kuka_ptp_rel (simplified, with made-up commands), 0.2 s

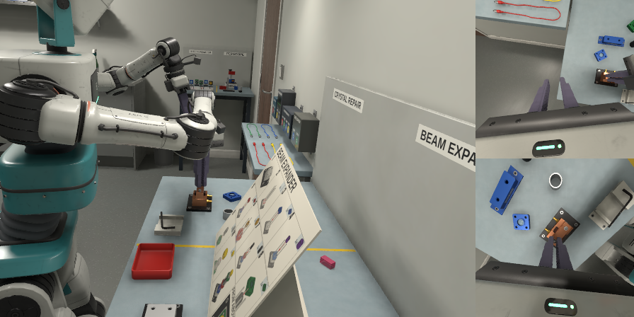R joints 78 -6 -81 73 -105 96 152, 434 101 65, 0 0 -100, -96 -27 0, 8. L joints 67 67 -42 121 -99 106 49, 437 329 213, 31 2 -95, 5 -100 0, 28. Torso joints 391. Base. Camera 208 -932 497, 30 90 -31, 95 -30 6

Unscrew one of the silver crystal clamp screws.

R: PTP_REL {A1 0.54, A2 0.10, A3 -0.74, A4 -0.06, A5 0.74, A6 -0.67, A7 -10.91}
R: GRIP(0.0)
